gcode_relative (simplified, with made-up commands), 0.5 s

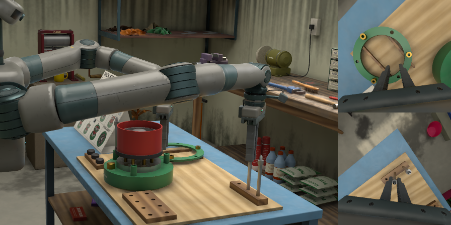R 796 -237 142, 0 0 -100, -71 -71 0, 16. L 694 209 61, 0 0 -100, -53 -85 0, 33. Base. Camera -115 -1632 646, 40 89 -22, 92 -40 4

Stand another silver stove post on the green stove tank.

T1 G91 G1 X-0.2 Y0.6 Z26.7 A0.0 B0.0 C0.0 S8.4
